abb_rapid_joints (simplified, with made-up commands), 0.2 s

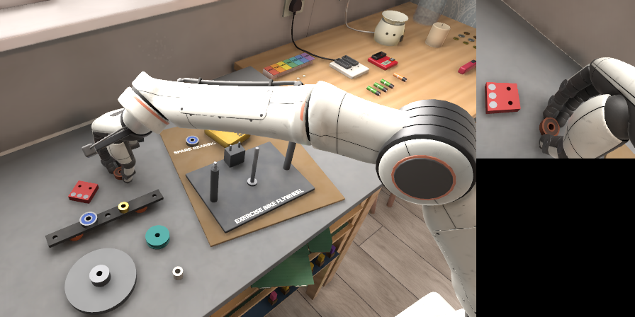R joints -33 35 72 -33 45 21, 731 396 21, 0 0 -100, 98 22 0, 22, tips 21 43 176, 34 87 178, 9 86 178, -15 61 79, -31 59 72. Torso joints 291. Base. Camera 125 488 641, 59 -40 -70, -50 -86 7
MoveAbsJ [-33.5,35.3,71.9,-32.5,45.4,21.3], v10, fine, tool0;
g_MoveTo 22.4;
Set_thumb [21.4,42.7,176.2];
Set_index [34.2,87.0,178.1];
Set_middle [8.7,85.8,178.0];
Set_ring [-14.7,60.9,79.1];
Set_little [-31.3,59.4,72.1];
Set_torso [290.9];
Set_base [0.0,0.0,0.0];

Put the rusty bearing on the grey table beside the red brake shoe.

MoveAbsJ [-33.4,35.1,72.1,-32.3,45.3,21.0], v10, fine, tool0;
g_MoveTo 23.6;
Set_thumb [21.5,42.1,176.1];
Set_index [34.1,87.7,177.8];
Set_middle [8.3,86.3,177.5];
Set_ring [-15.1,61.4,78.7];
Set_little [-30.3,58.6,72.9];
